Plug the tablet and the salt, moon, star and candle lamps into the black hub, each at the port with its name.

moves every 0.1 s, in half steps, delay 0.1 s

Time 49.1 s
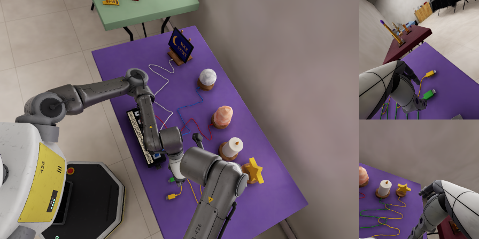C564 R549672286500600500600500501103t509490633i525612635m507613635r489613631e492635205 L519742297500600500455500589026t514478634i516420635m507453581r489457572e469711396

L499512498
hold
L497500499
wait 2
L497506499
L497514499t500496500i500504500
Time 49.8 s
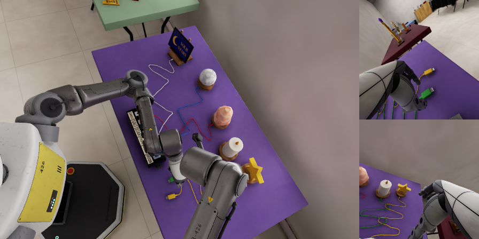C564 R549672286500600500600500501103t509490633i525612635m507613635r489613631e492635205 L520745297500600500455500589026t514478634i516420635m507453581r489457572e468713395

L497518499
L497518499t501496500i500505500
L499518498t501497500i500505500
L499518498t501497500i500505500
L499514498t501497500i500505500
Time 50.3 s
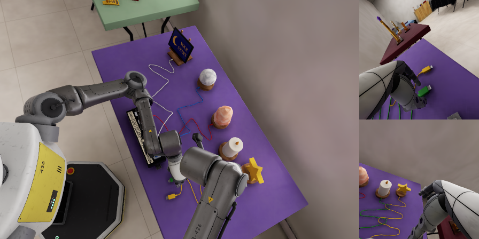C564 R549672286500600500600500501103t509490633i525612635m507613635r489613631e492635205 L519750297500600500455500589019t515474634i516425635m507453581r489457572e467715395

L497510499500500500500t501497500i500505500
Lt500497500i500505500
L498504501t500497500i500505500
Lt501497501i501506500
L498504501501500502500t501496500i501507499
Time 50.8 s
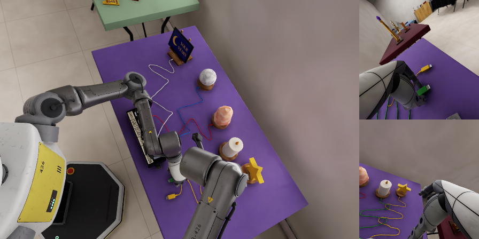C564 R549672286500600500600500501103t509490633i525612635m507613635r489613631e492635205 L520751296500600499455501589012t515469634i516430636m507453581r489457572e466717395

L499504503496500512500t501496500i501508499
L503504505491500524500t501495500i501508500
L504504507484500536500t500498500i500501500
L506504506481500545500t500496499i501505498m500500499r500500499e510498489
L506506506477500550500t501492497i502510496m500500497r500500497
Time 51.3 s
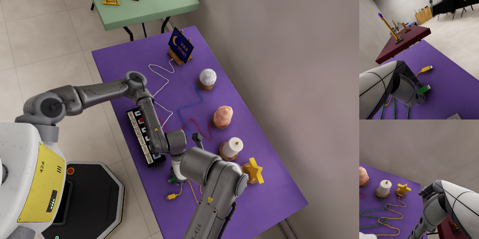C564 R549672286500600500600500501103t509490633i525612635m507613635r489613631e492635205 L520751297486599492455501589006t516466635i516434637m507453581r489457572e467715395

L508506505478500551500t500490496i502514495m500500496
L507506503477500550500t501490497i502512496r500500497
L506506501477500550500t501490497m500500497r500500497
L504506502478500544500t501490497m500500497r500500497
L501506502481500538500t501490497m500500497r500500497
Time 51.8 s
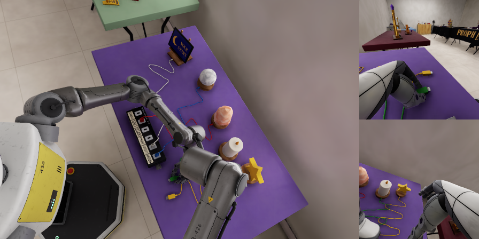C564 R549672286500600500600500501103t509490633i525612635m507613635r489613631e492635205 L521752297447581473455500589005t516465634i517436635m507453576r489457567e470717390

L500504500487500524500t501490497m500500497r500499497
L497502499494500513500t501490497m500500497r500499497
L496500498t501490497m500500497r500499497
Lt501490498m500500497r500499497
hold
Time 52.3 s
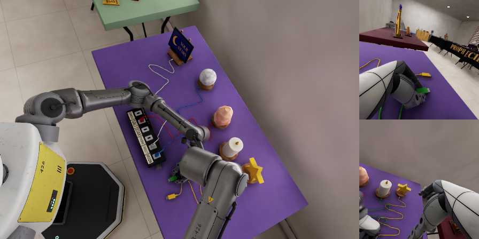C564 R549672286500600500600500501103t509490633i525612635m507613635r489613631e492635205 L521752298433566466455500589005t516465633i517436635m507453572r489455563e471720386

Lt501490497m500499497r500499499
Lt501487496i502514495m500499498r500499500
L496498498t502477492i504524490m500499500
L497496499t503470488i505530486
L500484500t504470487i506530485m499500500
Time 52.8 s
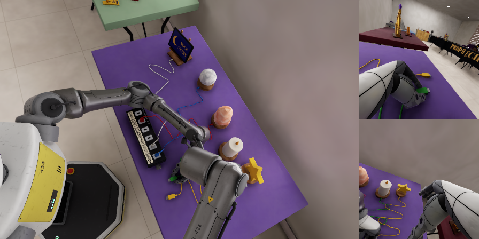C564 R549672286500600500600500501103t509490633i525612635m507613635r489613631e492635205 L521752297433566466455500589005t516465634i517436635m507451568r489454561e471720386

L502470503t503470487i505531485m500500499
L505450511499504494500t503470487
L505434523495510484500t504470487i506531485
L502424538490518473500t503470488r500499499
L496426551487524463500t503470488
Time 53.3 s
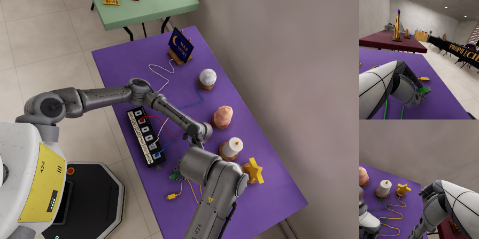C564 R549672286500600500600500501103t509490633i525612635m507613635r489613631e492635205 L522743300435569467458503591004t516464634i518436635m507451568r489454561e472716388

L489432563485528460500t504470487
L484440569484530458500t504470487
L478448575485530457500t504470487
L474456577485530457500t504470487
L468462578487528459500t504470487e464486545
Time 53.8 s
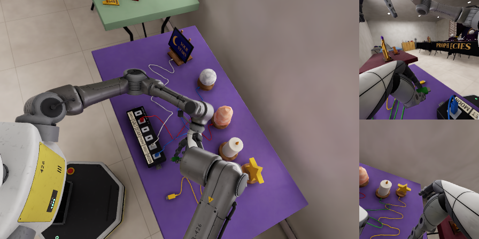C564 R549672286500600500600500501103t509490633i525612635m507613635r489613631e492635205 L520727316456585471485525596004t516464634i517436635m507451568r489453560e467710398

L466466578485530460500t504470487e460486546
L460472581485530460500t504470487
L458476580485530457500t504470487
L453480580485530457500t504470487
L452484579487530459500t504470487
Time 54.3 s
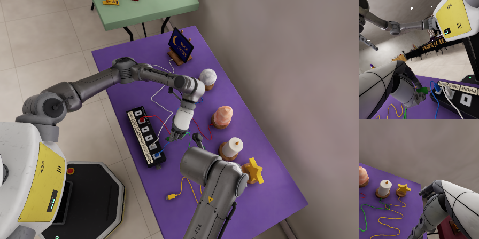C564 R549672286500600500600500501103t509490633i525612635m507613635r489613631e492635205 L512720337483593467521536591004t516464634i517436635m507451568r489453560e455707411

L449490578485530460500t504470487
L447494577485530460500t504470487
L442498578487530459500t503470487
L440502574487530459500t503470487
L437508569485530457500t503470487e421508528
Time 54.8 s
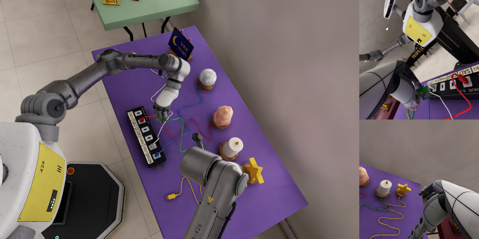C564 R549672286500600500600500501103t509490633i525612635m507613635r489613631e492635205 L500717357509589456556532576004t516464634i517436635m507451568r489453560e437709420

L434514564485530457500t503470487e414494532
L431522559487530459500t503470487e406492530
L429530553487530459500t503470487e407488524
L431538540487526463500t503470487e409482521
L438544529488522470500t503470487e418492513
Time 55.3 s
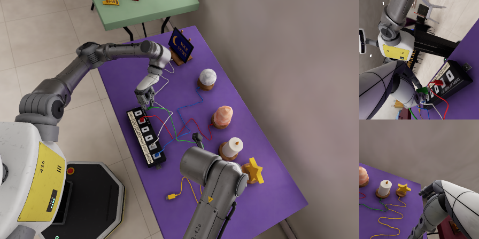C564 R549672286500600500600500501103t509490633i525612635m507613635r489613631e492635205 L485721372528576441582513556004t516464634i517436635m507451568r489453560e413708428

L447548514494514483500t503470487
L460548504499506494500t503470487e460508499
L476540499t503470487e476492503
L489528497t503470487e490484506
L494514499t503470487
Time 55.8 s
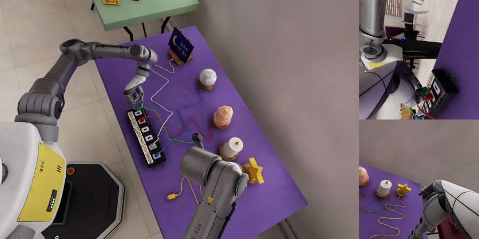C564 R549672286500600500600500501103t509490633i525612635m507613635r489613631e492635205 L473732376532568434589503546004t516464634i517436635m507451568r489453560e397708429

Lt503470487
Lt503470487
Lt503470487
Lt503470487
Lt503470487
Lt503470487
L497500499495502496500t503470487
L497502499489504493500t503470487
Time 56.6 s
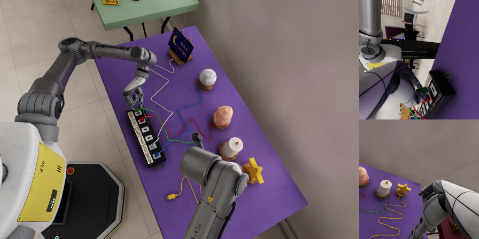C564 R549672286500600500600500501103t509490633i525612635m507613635r489613631e492635205 L473734376532568434589503546004t516464634i517436635m507451568r489453560e397706430

L497506499482504490500t503470487
L497506499479504489500t503470487
L497506499483504492500t503470487
L497504499490502495500t503470487
L499502498495502496500t503470487
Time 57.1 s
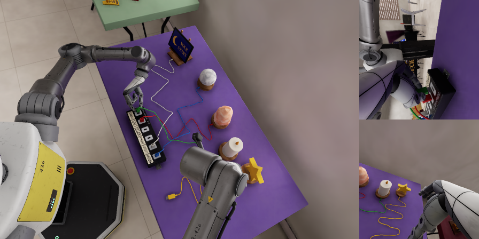C564 R549672286500600500600500501103t509490633i525612635m507613635r489613631e492635205 L473735376534556424590503543004t516464634i517436635m507451568r489453560e395713427

Lt503470487
Lt503470487
Lt503470487
Lt503470487
Lt503470487
Lt503470487
L497502499498502501500t503470487
L498506501496504500500t503470487
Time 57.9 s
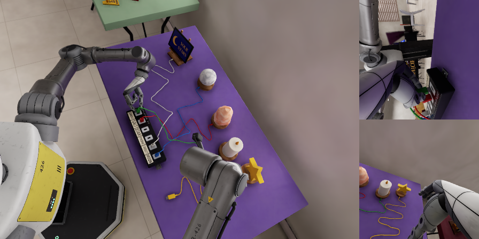C564 R549672286500600500600500501103t509490633i525612635m507613635r489613631e492635205 L473736376534553423591502542004t516464634i517436635m507451568r489453560e395715426

L498508501497504499500t503470487
L499508498t503470487
L498508497t503470487
L498508497t503470487
L497510499t503470487
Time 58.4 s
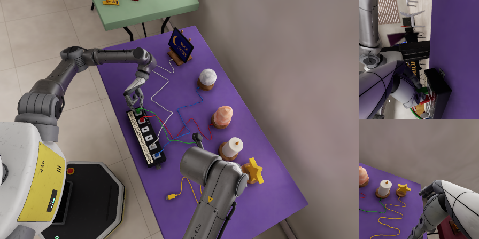C564 R549672286500600500600500501103t509490633i525612635m507613635r489613631e492635205 L473738376533552421592503540004t516464634i517436635m507451568r489453560e396716426

L497510499t503470487
L499512498t503470487
L498512497t503470487
L498512497t503470487
L498514497t503470488
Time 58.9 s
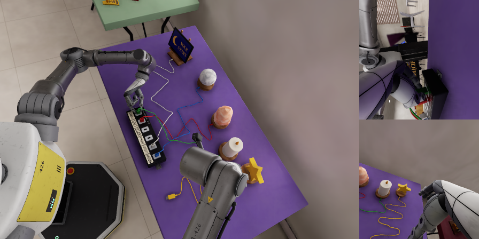C564 R549672286500600500600500501103t509490633i525612635m507613635r489613631e492635205 L473740376533552421592502540004t516464634i517436635m507451568r489453560e396717425

L499498498500500500500t503470487
Lt503470487
Lt503470487
Lt503470487
Lt503470487
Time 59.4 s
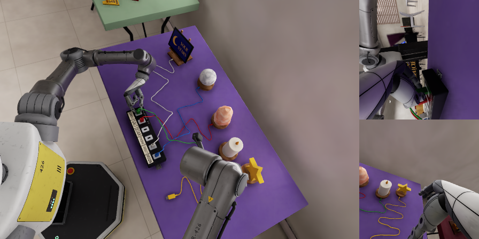C564 R549672286500600500600500501103t509490633i525612635m507613635r489613631e492635205 L473740376533552421592502540004t516464634i517436635m507451568r489453560e396718425

Lt503470487
L498500497501500502500t503470487
L498498497t503470488
L498496497t503470487
L498496497t503470487
Lt503470487
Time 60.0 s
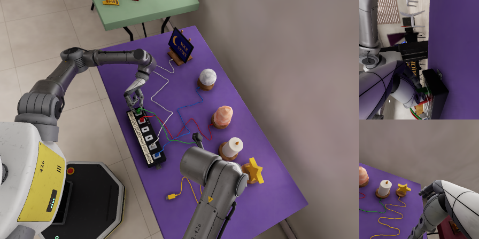C564 R549672286500600500600500501103t509490633i525612635m507613635r489613631e492635205 L473740376532552421592503540004t516464634i517436635m507451568r489453560e396717425

Lt503470487
Lt503470487
Lt503470487
Ri499500500m500495500r500499500 Lt503470487
Ri496500500m499469495r499481501 Lt503470487
Ri494500500m499443473r499449488 Lt503470487
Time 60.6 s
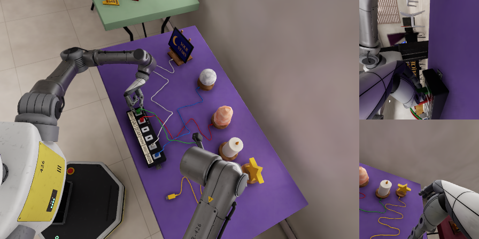C564 R549672286500600500600500501103t509490633i525612635m507612635r489613631e492635205 L473740376532552421592503540004t516464634i517436635m507451568r489453560e396717425

Ri493500499m500445455r500434456 Lt503470487
Rm500469453r501454447 Lt503470487
Rm501491476r502483459 Lt503470487
Lt503470487
Rm500500496r501499493 Lt503470487
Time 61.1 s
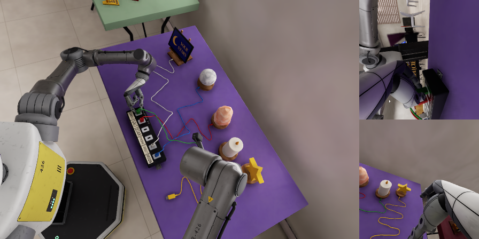C564 R549672286500600500600500501072t509490633i517608636m506548586r488543585e492635205 L473740376532552421592503540004t516464634i517436635m507451568r489453560e396717425

Rt501503501i500501500r500501495 Lt503476491i505525489
R490500495509508499500t501507501i500498500 Lt501490497i502510497
R482500490519516500500t502510501i500495500 L499500498t500501500i500499500
R473504483534528502500t502510500i500491500 L497500499
R469510479547540504500t502509500i500490500
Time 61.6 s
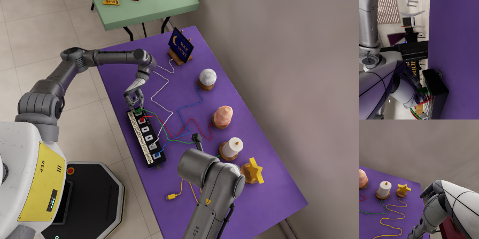C564 R547672286500600506600500495063t510497634i517605636m506548580r489544572e492636202 L473740376532552421592503540006t516465634i517435636m507451568r489453560e396717425

R466518479559550508500t502509500i500490500 L496496500t500500499i500500499
R464524480567556513500t502510500i500490500 L495494503t500502500i500498500
R464530480569560516500t502510500i500490500 L494484509t499506500i499493500m500500502r500501503
R465532482569560521500t502510500i500490500 L494470513t498509500i499490500m500499504r500503506
R469534484570560525500t502509500i500495500 L492450521t498510500i499489500m499500506r500503507
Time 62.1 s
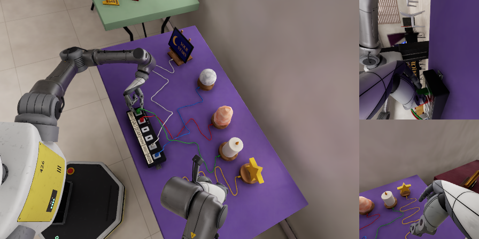C564 R539677283506584553588521458039t512512634i517589636m506548580r489544572e490646185 L472739377532552421592503540011t515469634i517432635m507451568r489453561e395717425

R470538486567560529500t501507500i499496500 L489432528m500504506r500502507
R471540487563562534500t500501500i499496500 L488414533i500496500m500502507r500501505e499444522
R470540490561560538500t500501500 L490404537m500501504e502436522
R473540491559560543500i501495499 L494398544m499499504r500500502e508434521
R474540492558560544500i500499499 L498402550e515442517
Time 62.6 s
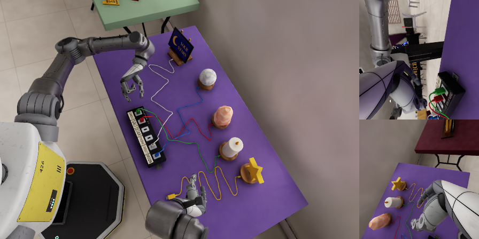C564 R533685281527547584547569446027t514520634i516581636m506547580r489544572e487663173 L470721385533552421592503540025t514478634i516420635m507454578r489457570e394705430

R475542494554562549500t500501500 L504416556e521440515
R474542495550560551500 L509434560e517420516
R475540497548560555500 L511460559e514398515
R476538499545560557500 L510484550e511402510
R478538499539560560500 L505504532e509438504
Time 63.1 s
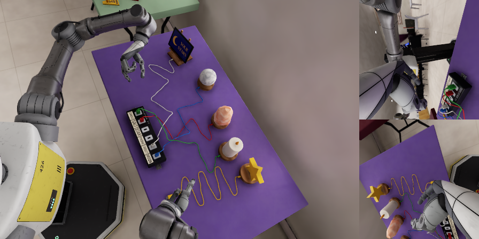C564 R529694280554528580493596472026t514521634i516580635m506547580r489544572e485678170 L471703398533552421592503540026t514479634i516420635m506453580r489457571e397686434

R480538498536560562500 L502512515e510476501
R481540500532560563500 L500512504e506496501
R483542499528560565500
R485534502525560567500
R486540499521560569500 L495500496
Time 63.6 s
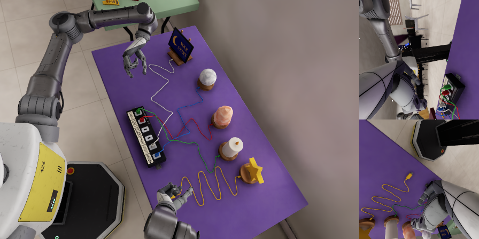C564 R524706279573545551437574525026t514521634i516580635m506547580r489544572e485690173 L473704404532552421592503540026t514479634i516420635m506453580r489457571e398677435

R488540500516560568500
R490544499511560568500
R491546501505560570500
R493548500504560571500
R496552500500558568500
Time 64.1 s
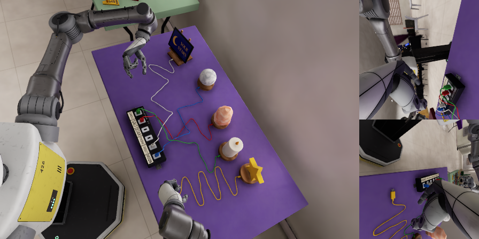C564 R521719278554581522433526569026t514521634i516580635m506547580r489544572e486698178 L472705404532552421592503540026t514479634i516420635m506453580r489457571e398678435

R497558499495558569500
R497560499491552562500
R499560498490546553500
R496560498492530533500
R495558496497514514500
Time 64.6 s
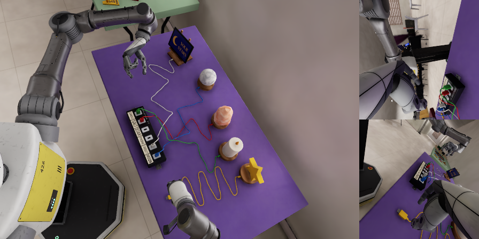C564 R519734278506600502467501594026t514521634i516580635m506547580r489544572e486705184 L472705404532552421592503540026t514479634i516420635m506453580r489457571e398678435

R493546497
R496532498
R499516498
R499506498
hold
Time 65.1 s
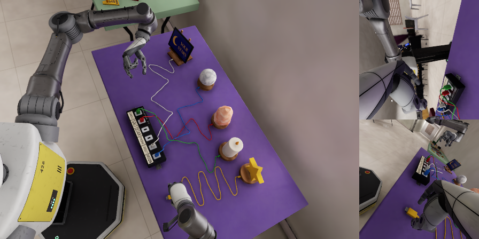C564 R518745277500600500473500596026t514521634i516580635m506547580r489544572e484710184 L472705404532552421592503540026t514479634i516420635m506453580r489457571e397678435

hold
hold
hold
R496498498
R496496498
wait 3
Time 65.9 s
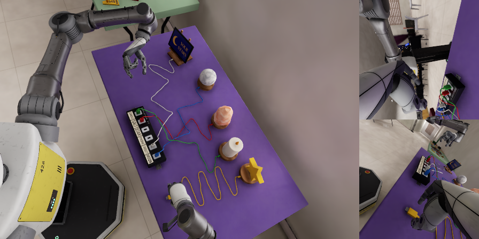C564 R518745277500600500472500596026t514521634i516580635m506547580r489544572e484710184 L472705404532552421592503540026t514479634i516420635m506453580r489457571e398678434

R499506498t501503500i500498500
R499514498t501505500i500496500
R498520501
R498520501t501504500i500496500
R499518498502498499500t501504500i500496500
R499518498t501504500
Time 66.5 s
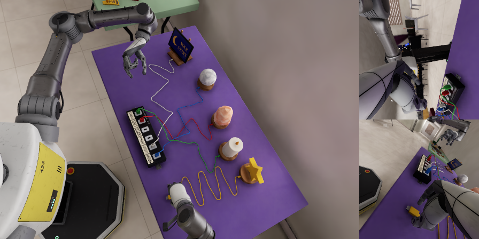C564 R518749278500600500472500596019t515526634i517577635m506547580r489544572e484712184 L472705404532552421592503540026t514479634i516420635m506453580r489457571e398678434

R499514498t501504500i500496500
R497510499t501504500i500496500
R499504498t501504500
Ri500496500
Rt501505500i500496500
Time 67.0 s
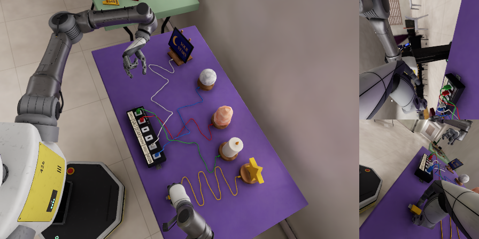C564 R518751278500600500472500596013t515530634i517572635m506547580r489544572e483713184 L472705404532552421592503540026t514479634i516420635m506453580r489457571e398678435

R497506499499500503500t501506500i500496500
R500504500497500511500t501506500i500495500
R503504501494500525500t501507499i500495500
R506504501491500539500t501508499i500495500
R507504503487502548500t501503499i500499500
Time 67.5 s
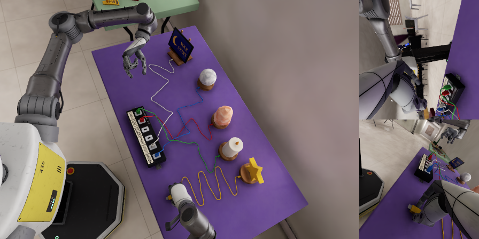C564 R518751277492600498472500596007t516534635i517566636m506547580r489544572e485713187 L472705404532552421592503540026t514479634i516420635m506453580r489457571e398678435

R507504503485500552500t501506498i501494498m500500499r500500499
R507506503486500553500t501510497i501490496m501500496r500500497
R506508501486500553500t501513496i502487495r500500497
R506508501486500553500t501513496i502489496m500500497r500500497
R503508501487500548500t501513497m500500497r500500497
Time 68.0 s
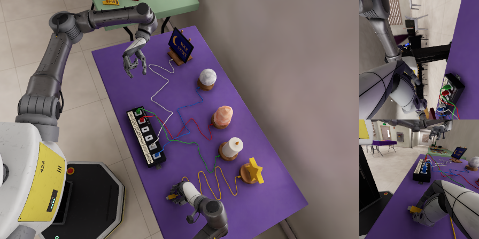C564 R519751278450586486472500596004t516535634i517565635m507548577r489544569e491710206 L472705404532552421592503540026t514479634i516420635m506453580r489457571e398678435

R501508502488500538500t501512497m500500497r500500497
R497504499491500524500t500512497m500500497r500500497
R496502498496500512500t500511497m500500497r500501497
Rt500512497m500500497r500501497
Rt500511497m500500497r500501497
